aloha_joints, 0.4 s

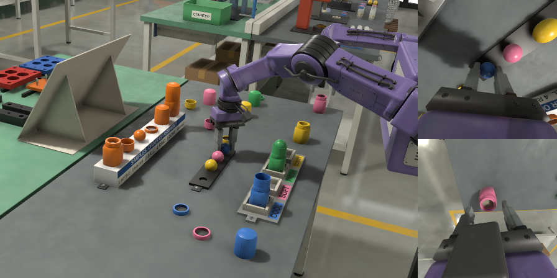R joints 91 116 86 111 -58 -106 -64, 301 -576 89, 0 0 -100, 100 5 0, 65. L joints 110 -16 34 56 -13 -70 11, 560 -53 31, 0 0 -100, 80 60 0, 34. Torso joints 704. Base. Camera 318 1276 682, 19 -88 -42, -96 -25 9
[1.911, -0.288, 0.602, 0.975, -0.221, -1.220, 0.187, 0.36, 1.590, 2.022, 1.496, 1.942, -1.020, -1.842, -1.122, 0.70, 0.704, 0.000, 0.000, 0.000]

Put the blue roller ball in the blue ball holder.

[2.126, -0.176, 0.640, 1.219, -0.195, -1.213, 0.194, 0.30, 1.590, 2.023, 1.497, 1.944, -1.020, -1.843, -1.120, 0.70, 0.704, 0.000, 0.000, 0.000]
